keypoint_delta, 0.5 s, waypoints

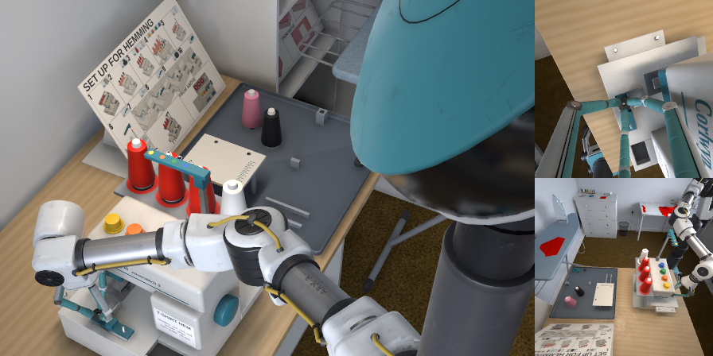R -338 1354 927, 6 99 10, 97 -8 22, 14, tips 0 -13 198, 12 7 199, -11 8 199. Base. Camera 2243, 0 72 69, 100 0 0

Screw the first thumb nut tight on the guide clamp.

R500493501502500484499498513t500499500i500501500m499501501 B500500500
